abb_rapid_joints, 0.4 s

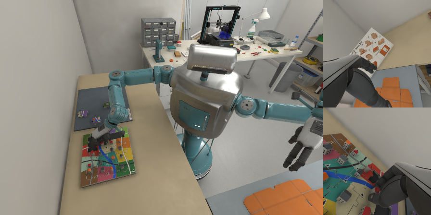R joints 100 50 -89 104 46 -89 92, 618 -303 830, 4 -3 -100, 79 -61 5, 4, tips 15 34 124, 16 61 126, 7 45 64. L joints 65 106 3 115 111 -97 25, 360 421 1127, 0 0 -100, -100 0 0, 96, tips 15 12 123, 21 -106 124, 4 -106 125. Torso joints 159. Base. Camera 863 223 1578, -62 -40 -68, -58 81 5
T_ROB_R: MoveAbsJ [99.7,50.1,-88.5,104.1,45.6,-89.3,92.4], vmax, fine, tool0;
T_ROB_R: g_MoveTo 3.6;
T_ROB_R: Set_thumb [15.3,34.2,124.4];
T_ROB_R: Set_index [15.7,61.0,125.5];
T_ROB_R: Set_middle [6.8,44.6,64.4];
T_ROB_L: MoveAbsJ [65.0,105.8,2.8,115.5,110.7,-96.7,25.4], vmax, fine, tool0;
T_ROB_L: g_MoveTo 96.0;
T_ROB_L: Set_thumb [15.1,12.0,123.1];
T_ROB_L: Set_index [21.2,-105.7,124.2];
T_ROB_L: Set_middle [4.1,-106.2,125.3];
Set_torso [159.1];
Set_base [0.0,0.0,0.0];

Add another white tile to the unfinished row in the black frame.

T_ROB_R: MoveAbsJ [100.4,50.2,-88.0,104.4,46.3,-90.1,91.8], vmax, fine, tool0;
T_ROB_R: g_MoveTo 10.6;
T_ROB_R: Set_thumb [15.2,28.3,124.4];
T_ROB_R: Set_index [15.3,65.9,125.6];
T_ROB_R: Set_middle [6.8,44.6,65.3];
T_ROB_L: MoveAbsJ [65.0,105.7,2.8,115.5,110.7,-96.7,25.4], vmax, fine, tool0;
Set_base [-0.1,0.0,0.0];
